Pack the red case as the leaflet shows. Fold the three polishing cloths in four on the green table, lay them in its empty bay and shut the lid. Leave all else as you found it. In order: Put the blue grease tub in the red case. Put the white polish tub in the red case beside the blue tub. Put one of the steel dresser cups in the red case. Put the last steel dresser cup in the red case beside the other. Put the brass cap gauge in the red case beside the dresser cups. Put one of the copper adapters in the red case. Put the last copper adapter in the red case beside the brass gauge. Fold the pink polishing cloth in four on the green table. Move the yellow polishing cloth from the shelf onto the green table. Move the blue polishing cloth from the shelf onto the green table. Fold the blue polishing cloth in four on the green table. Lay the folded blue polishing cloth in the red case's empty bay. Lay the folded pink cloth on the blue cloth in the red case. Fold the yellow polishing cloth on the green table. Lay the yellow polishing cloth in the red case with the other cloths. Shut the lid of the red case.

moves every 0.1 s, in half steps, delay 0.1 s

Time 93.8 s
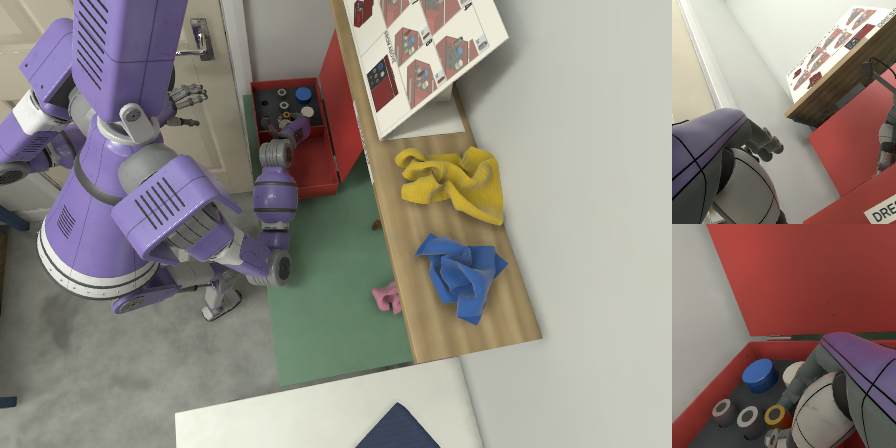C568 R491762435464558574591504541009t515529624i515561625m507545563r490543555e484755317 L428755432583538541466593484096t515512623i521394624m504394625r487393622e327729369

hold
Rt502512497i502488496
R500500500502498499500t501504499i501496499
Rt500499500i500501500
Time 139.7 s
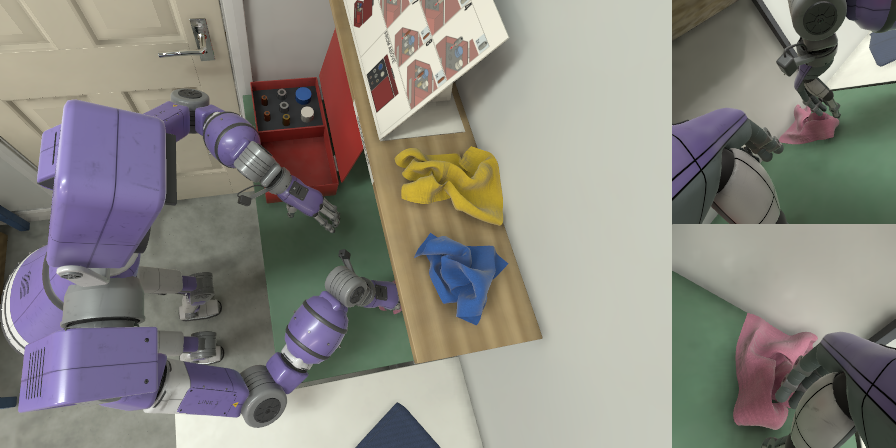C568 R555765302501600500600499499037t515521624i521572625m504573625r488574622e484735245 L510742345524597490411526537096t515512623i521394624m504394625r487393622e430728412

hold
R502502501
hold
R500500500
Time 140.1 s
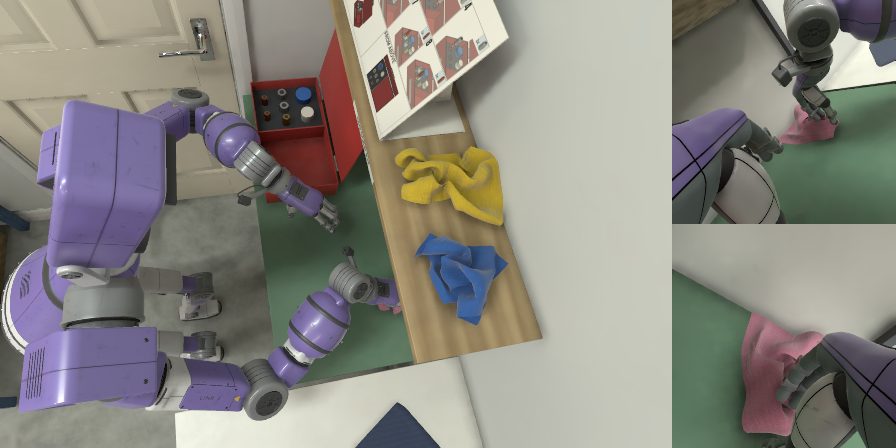C568 R556766304500600500600500499037t515520624i521573625m504573625r488574622e485735246 L510742345524597490411526537096t515512623i521394624m504394625r487393622e430728412

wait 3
R500504500
R500506500
R499510502
R499512502
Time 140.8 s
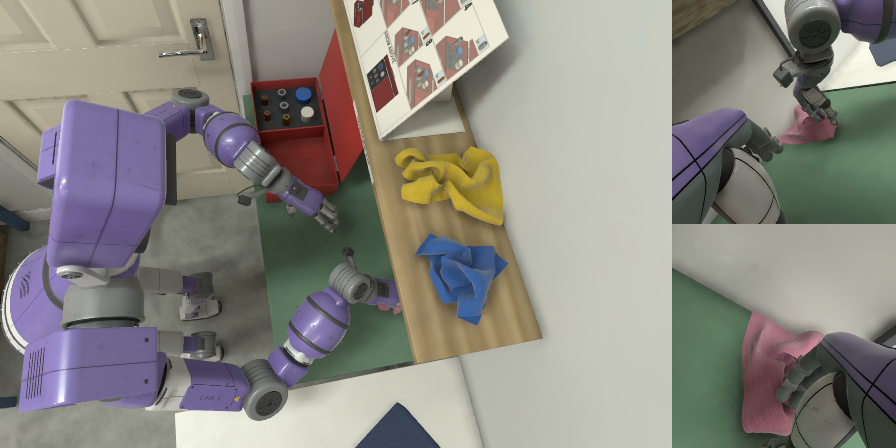C568 R556767304500600500600500499037t515520624i521573625m504573625r488574622e484735246 L510742345524597490411526537096t515512623i521394624m504394625r487393622e430728412

R498512501
R498512501
R500512500
R499512502
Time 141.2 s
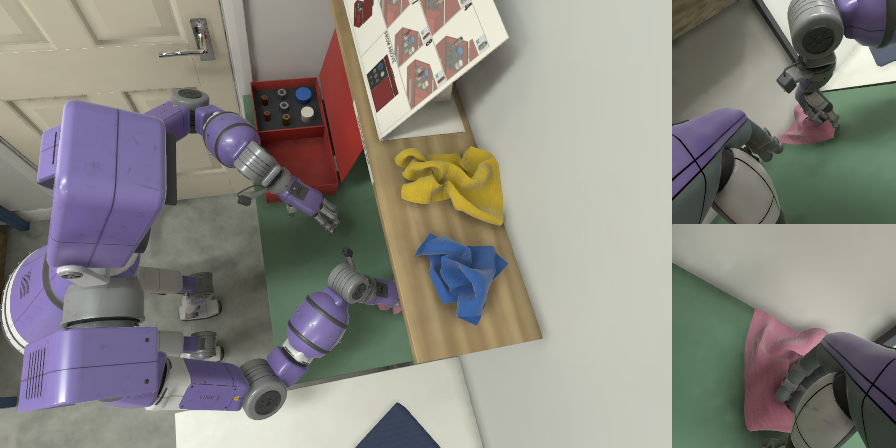C568 R556770304500600500600500499037t515520624i521573625m504573625r488574622e483736247 L510742345524597490411526537096t515512623i521394624m504394625r487393622e430728412

R499510502
R498510501
R500510500
R500512500
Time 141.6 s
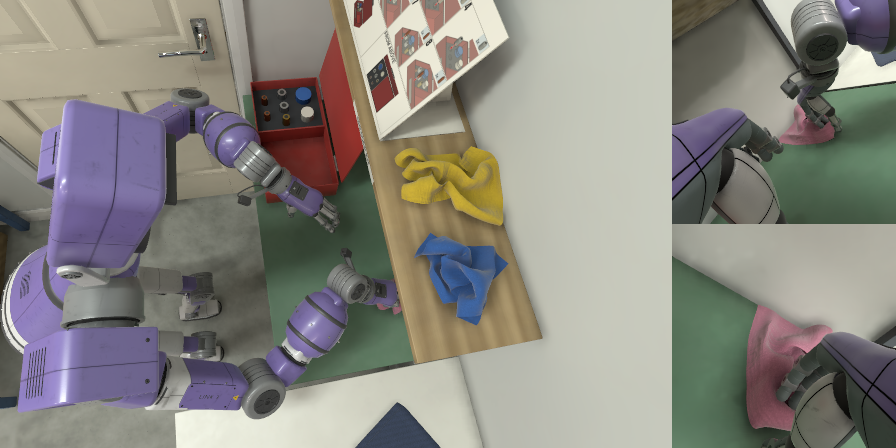C568 R555772304500600500600500499037t515520624i521573625m504573625r488574622e483737247 L510742345524597490411526537096t515512623i521394624m504394625r487393622e430728412

R500512500
R500512500
R500512500
R500512500
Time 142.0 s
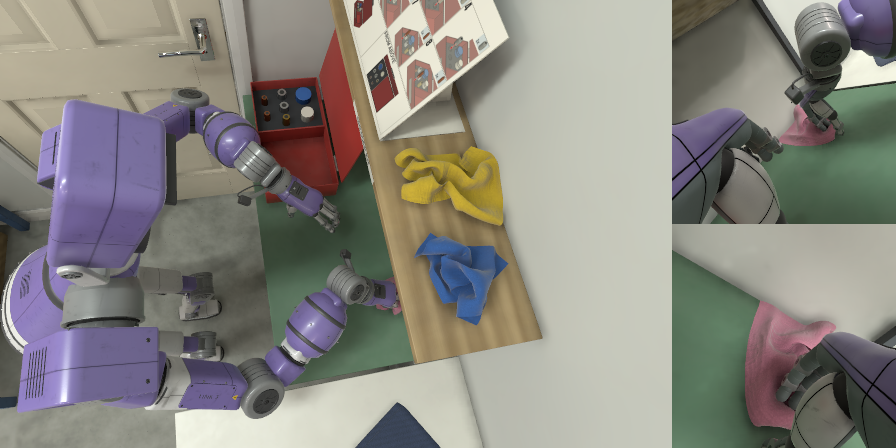C568 R555774304500600500600500499037t515520624i521573625m504573625r488574622e482738247 L510742345524597490411526537096t515512623i521394624m504394625r487393622e430728412

R500512500
R500510500
R500512500
R500510500
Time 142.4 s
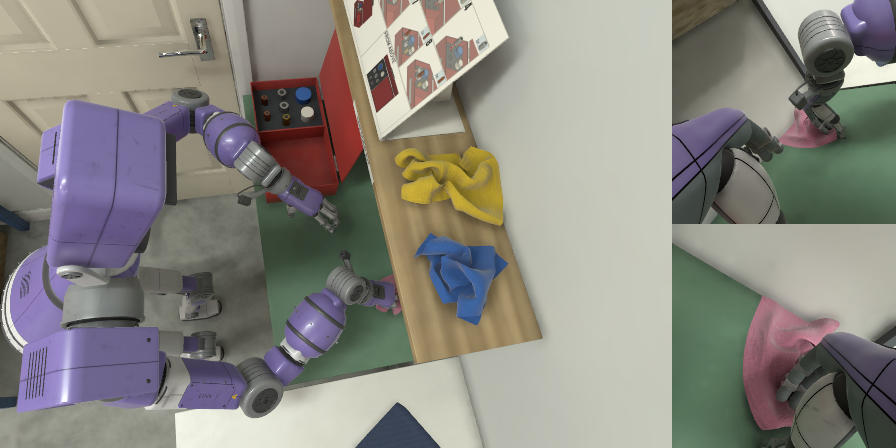C568 R555777304500600500600500499037t515520624i521573625m504573625r488573622e482738247 L510742345524597490411526537096t515512623i521394624m504394625r487393622e430728412

R500500500
Ri501501500
hold
hold
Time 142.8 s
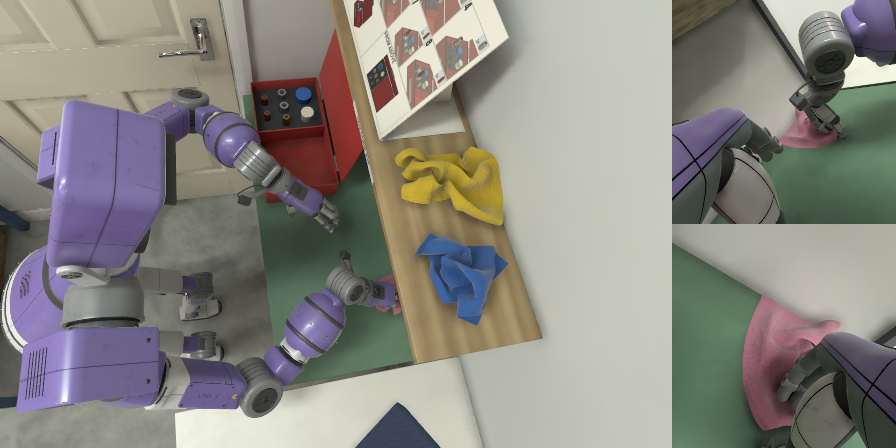C568 R555777304500600500600500499037t515521624i521573625m504573625r488573622e482738247 L510742345524597490411526537096t515512623i521394624m504394625r487393622e430728412

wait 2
Rm500499500r500499500
Rt500504500i500496500m500496500r500495500
hold
Rt500504500i500496500m500495500r500495500
R498500501t500504500i500496500m500495500r500495500
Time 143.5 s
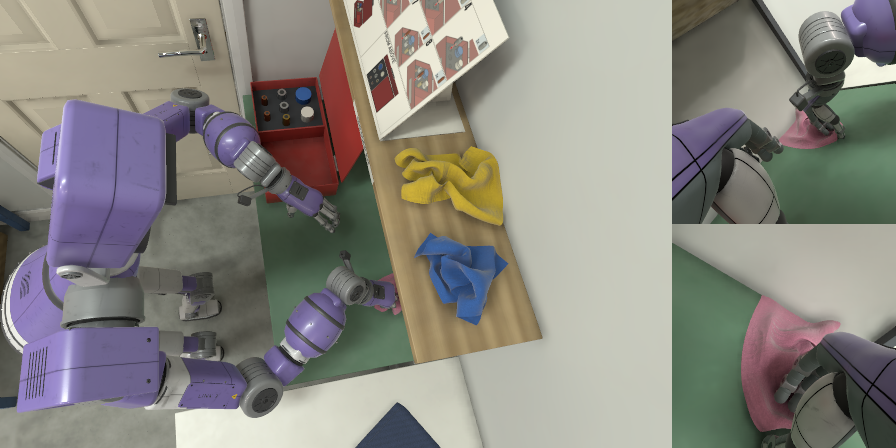C568 R555777304500600500600500499028t515525624i521569625m504568625r488567622e482738247 L510742345524597490411526537096t515512623i521394624m504394625r487393622e430728412

Ri500496500m500495500r500495500
Rt500503500i500496500m500495500r500495500
Rt500504500i500496500m500495500r500495500
R500502500i500496500m500495500r500495500
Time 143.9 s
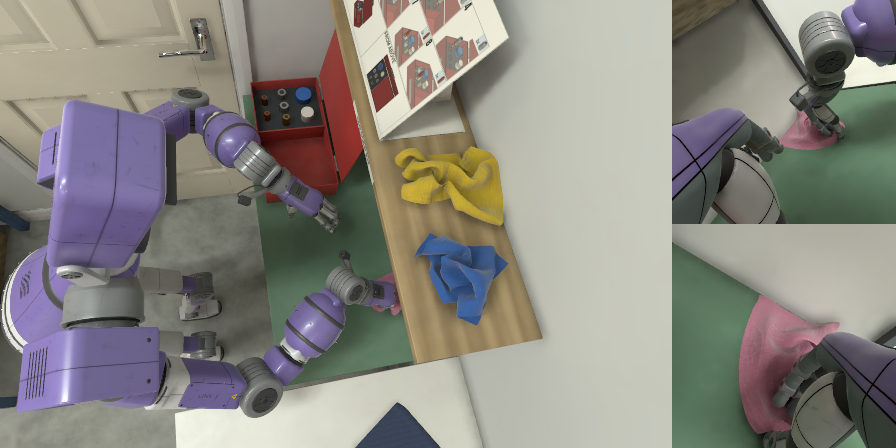C568 R555777305500600500600500499018t515529624i521564625m504562625r488561622e481738247 L510742345524597490411526537096t515512623i521394624m504394625r487393622e430728412

R500504500t500504500i500496500m500495500r500495500
R500506500t500504500i500496500m500495500r500495500
Rt500504500i500496500m500495500r500495500
Rt500505500i500496500m500495500r500495500
